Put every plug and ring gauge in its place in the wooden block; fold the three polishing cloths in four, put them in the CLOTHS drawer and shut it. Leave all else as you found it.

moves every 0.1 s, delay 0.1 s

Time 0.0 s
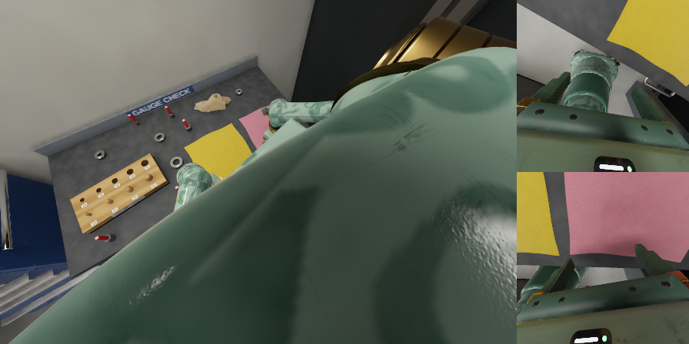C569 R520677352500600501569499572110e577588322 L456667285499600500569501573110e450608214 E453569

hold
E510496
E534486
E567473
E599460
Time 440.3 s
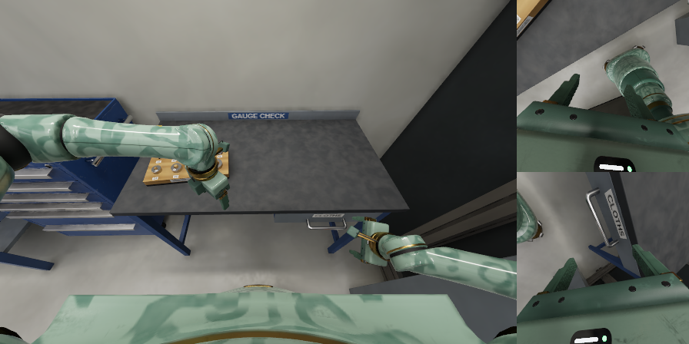C552 R584653297500588548518453586100e634565238 L468616313500600500576500435080e400546297 E500552

done
